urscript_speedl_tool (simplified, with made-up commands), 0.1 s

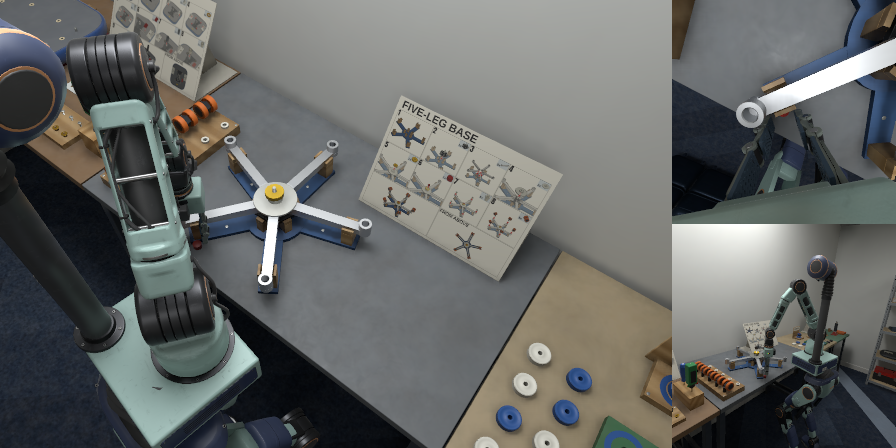R -305 1034 715, -1 100 0, 99 1 15, 37. Base. Camera 1091, 3 80 59, 100 -4 0

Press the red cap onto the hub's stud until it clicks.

speedl(in_tool([0.001, 0.001, 0.066, 0.00, 0.00, 0.00]), a=5)
rq_move(186)
set_base([0.000, 0.000, 0.00])
